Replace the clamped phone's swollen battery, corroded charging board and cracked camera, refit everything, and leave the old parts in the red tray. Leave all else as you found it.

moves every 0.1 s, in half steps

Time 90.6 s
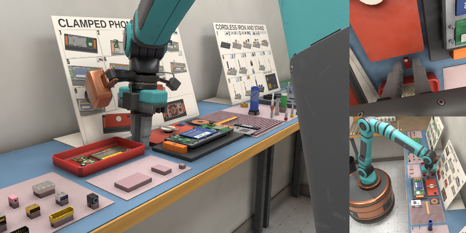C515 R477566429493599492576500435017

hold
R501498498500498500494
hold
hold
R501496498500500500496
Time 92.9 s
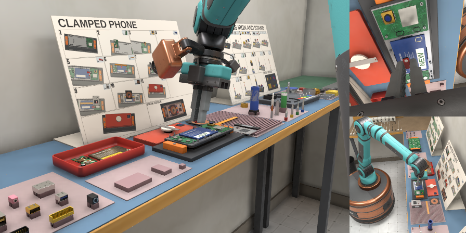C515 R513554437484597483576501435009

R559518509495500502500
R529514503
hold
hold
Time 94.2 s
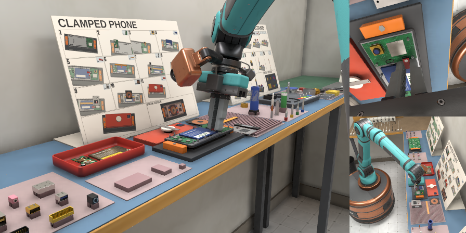C515 R520559438483597482576501435009

hold
hold
hold
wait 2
R501490498506500496500
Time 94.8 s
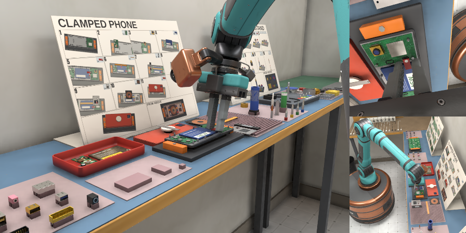C515 R520559439483597482576501435015

R500486500511500489500
R498484499518500484500
R498490499521500481500
R498494499524500480500
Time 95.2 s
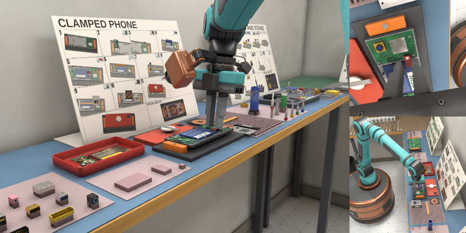C515 R520557439492599490576500435015

R500496500520500482500
R498496499514500488500
hold
hold
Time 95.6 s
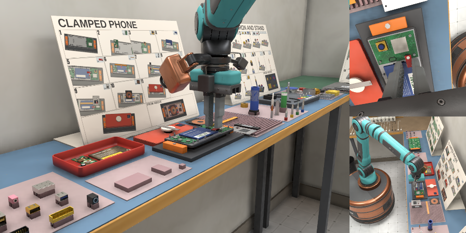C515 R520557439500600500576500435015

hold
R501498498502500501485
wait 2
R501496498
hold
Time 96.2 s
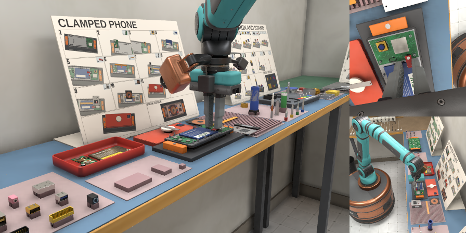C515 R520557439500600501576501435015

hold
hold
hold
R501502498
R501508498
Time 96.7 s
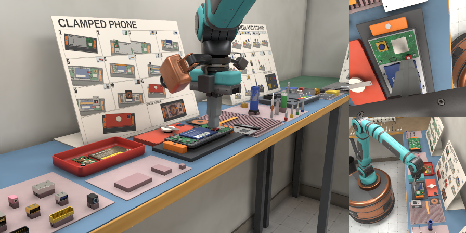C515 R520557439500600501576501435000

R502516496
R502518496
R502518496
R502518496498500499500
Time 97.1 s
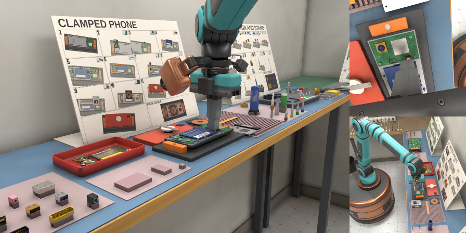C515 R520558439500600501576501435000

hold
hold
R502498496
R504480502
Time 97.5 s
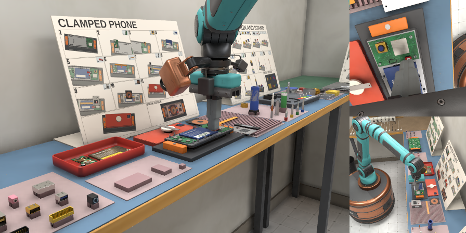C515 R520559439500600501576501435000

R514468530
R526462563500500500520
R534472590
R538486601
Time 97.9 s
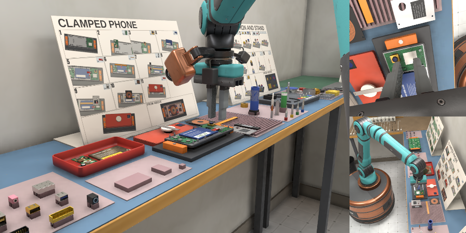C515 R524554449500600500576500435020

R539492603
R541498604
R540504601
R535514593
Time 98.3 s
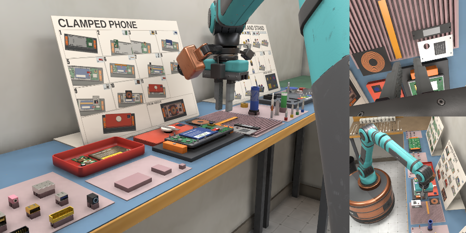C515 R530553468500600500576500435020

R526524567
R517528542
R508518516
hold
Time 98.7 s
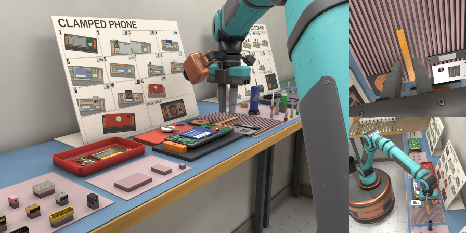C515 R534558478500600500576500435020

hold
R501496498
R501498498
R501500498
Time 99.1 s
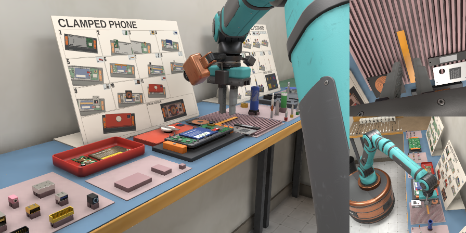C515 R534559478500600500576500435020

R501510498
R501522498
R501526498
R500522496
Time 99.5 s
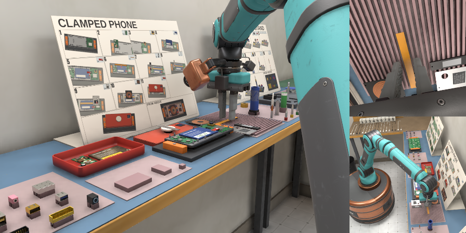C515 R534563479500600500576500435020

R500512496
hold
R501498498
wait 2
R501496498500500500487
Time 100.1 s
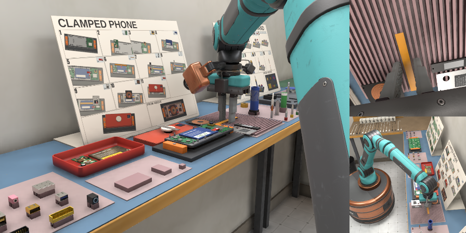C515 R534564478500600500576500435020

hold
hold
hold
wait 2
R500474496500500500504
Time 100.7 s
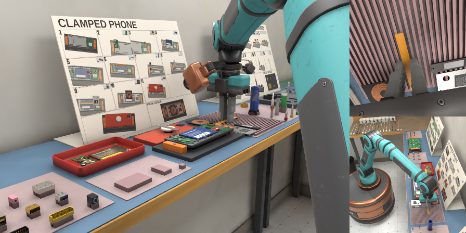C515 R534564478500600500576500435011

R496452490
R479436461
R462440430
R445460403
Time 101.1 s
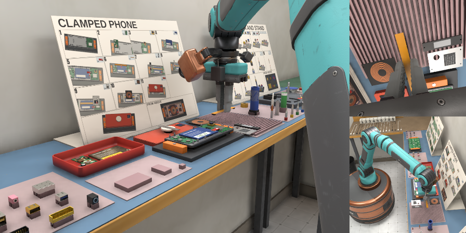C515 R529554471500600500576500435011

R439478392
R435494386
R435496386
R435500386
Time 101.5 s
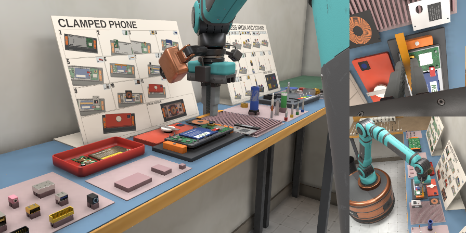C515 R518553450501600500576500435011

R440504395
R453516415
R469522444
R485518470
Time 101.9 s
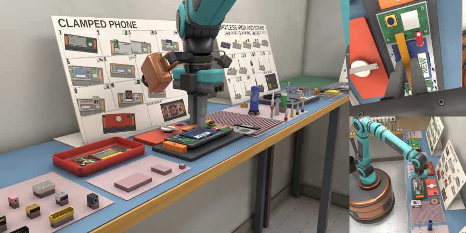C515 R510557436500600500576500435011

hold
hold
hold
R501502498
R501506498
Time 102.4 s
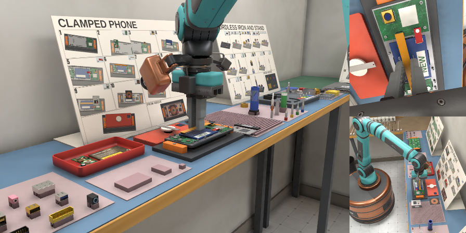C515 R510557436500600500576500435011

R501510498
R500508500
hold
R501500498
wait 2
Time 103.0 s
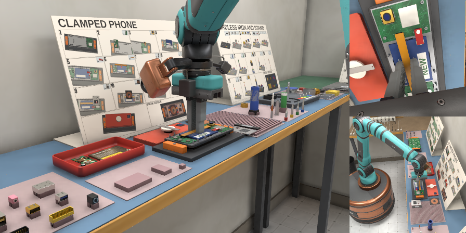C515 R510559436500600500576500435011

R501500498502500501510
R501500498502500501506
hold
hold
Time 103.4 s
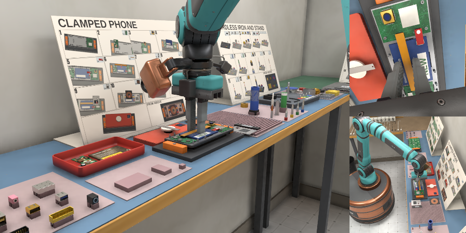C515 R509559436500600501576501435017

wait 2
R501490498
R501484498
R501482498500500500500
hold
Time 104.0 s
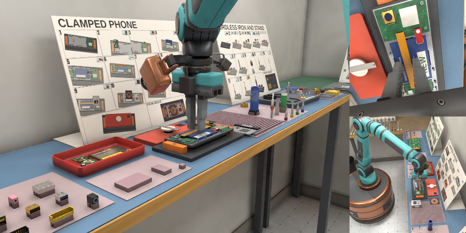C515 R510557436500600500576500435017

hold
hold
R502496496500500500483
hold
hold
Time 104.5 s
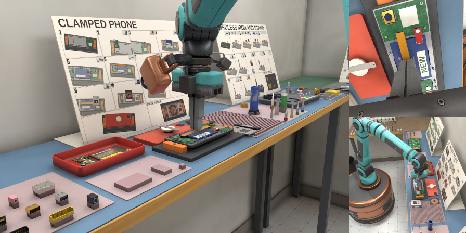C515 R510557436500600500576500435000

hold
R499500497
R499506497
R501512498
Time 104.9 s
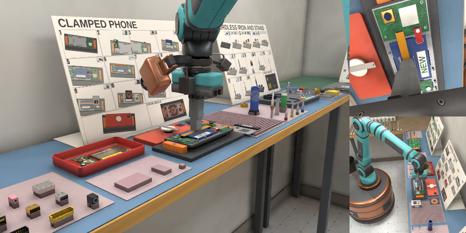C515 R509558436500600500576500435000

R501516498
R501516498
R501518498
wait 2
R503496499
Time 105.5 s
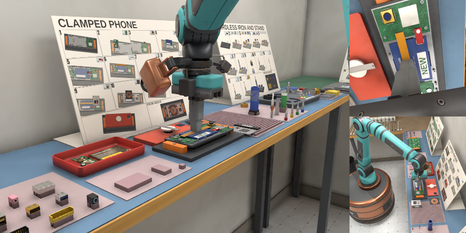C515 R509559436500600501576501435000

R509478504
R536466524
R563462546500500500540
R587474562500500500540
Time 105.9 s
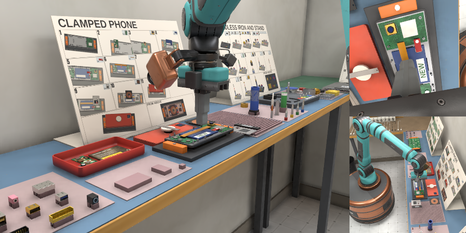C515 R515554440500600500576500435000

R594488572500500500540
R596494571501500498540
R595498572501500498539
R594504570
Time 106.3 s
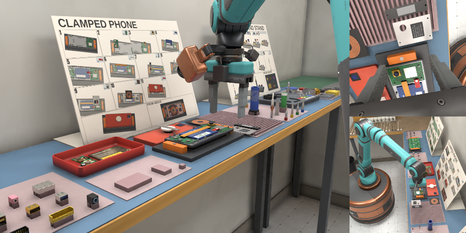C515 R530553452500600500576500435069

R588514565
R567526548
R541530530
R517522511
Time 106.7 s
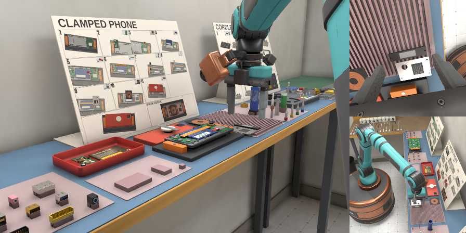C515 R544557464500600500576500435079

hold
R503500499
hold
hold
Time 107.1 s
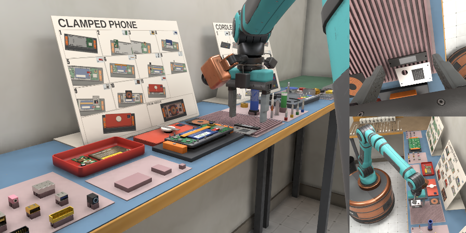C515 R545559464500600500576500435079

hold
R502510496
R500522496
R501528498
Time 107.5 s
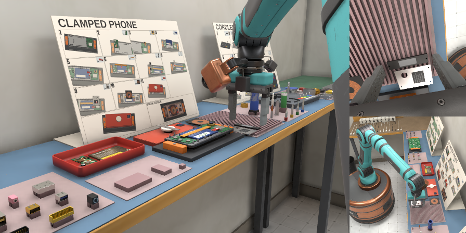C515 R545562464500600500576500435079

R499522497
R501512498
hold
hold
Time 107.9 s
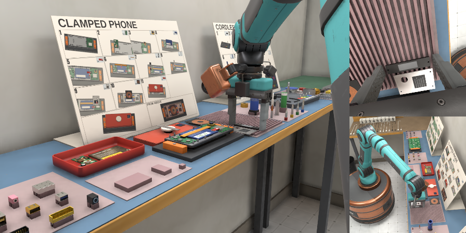C515 R545564464500600500576500435079

R501498498502500501483
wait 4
R502498496500500500504
hold
hold
hold
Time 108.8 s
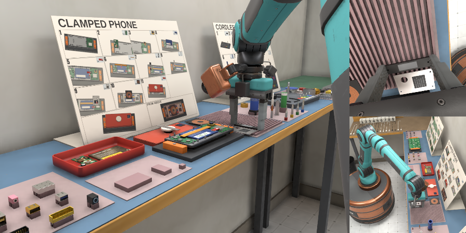C515 R545564464500600500576500435069

hold
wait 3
R499474497
R493452491
R469436470
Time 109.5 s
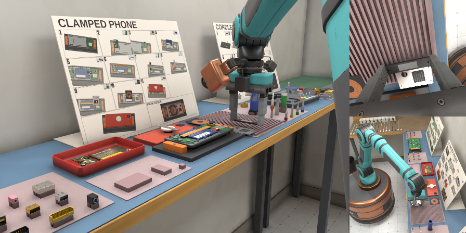C515 R544559463500600501576500435069

R445440445
R421458426
R410476415
R407492411
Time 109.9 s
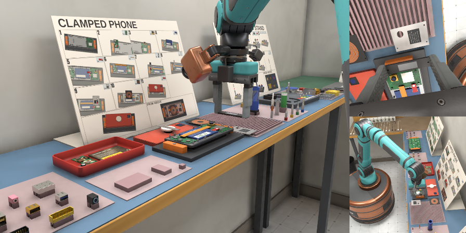C515 R532553452501600501576500435069

R405496410
R405496410
R405496410
R407500411
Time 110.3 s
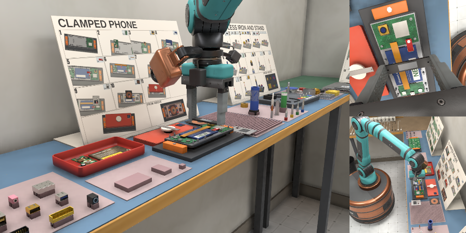C515 R513553434501600501576500435069

R410504415
R429512431
R453518452
R476514475
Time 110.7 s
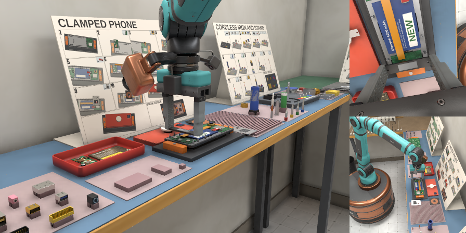C515 R502555423501600501576500435069

hold
hold
R501498498
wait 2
R501502498
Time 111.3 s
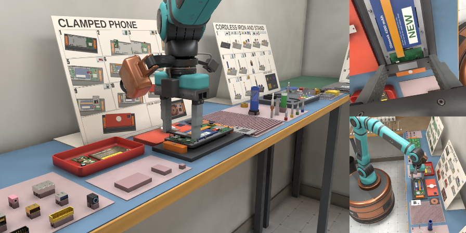C515 R501557422500600500576500435069

R501508498
R501512498503500499500
R501510498
R501504498
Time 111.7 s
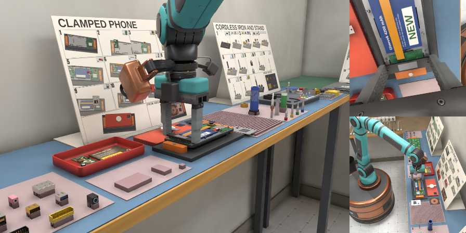C515 R501559422501600501576501435069

hold
hold
R501502498500500500510
R501502498500500500506
hold
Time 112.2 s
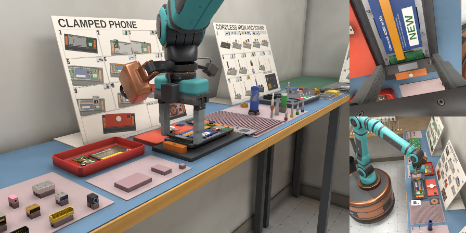C515 R501559422500600501576500435075

hold
hold
hold
R502486496
R502478496497500501500
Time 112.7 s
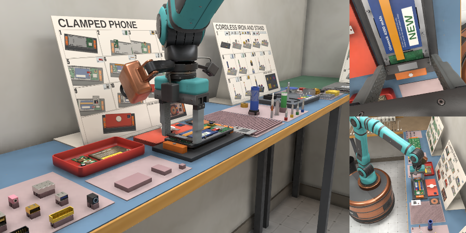C515 R501558422500600501576500435075

R501478498
hold
hold
hold
R502498496500500500460
